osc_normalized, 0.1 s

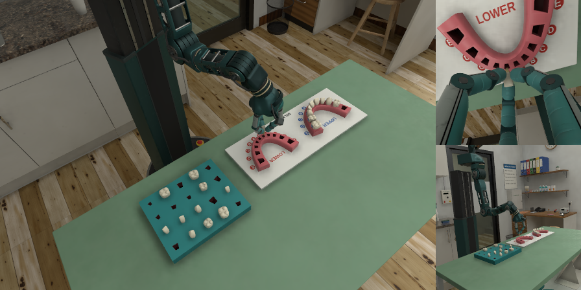R 446 -42 82, 0 0 -100, -94 -35 0, 8, tips 0 -12 152, 10 6 152, -11 6 152. Base. Camera 702 -605 776, -39 48 -78, 83 56 -7

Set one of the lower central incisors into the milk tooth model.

[-0.001, -0.001, -0.034, 0.000, 0.000, 0.000, 1.00, 0.000, 0.000, 0.000, 0.000, 0.000, 0.000, 0.000, 0.000, 0.000, 0.000, 0.000, 0.000]
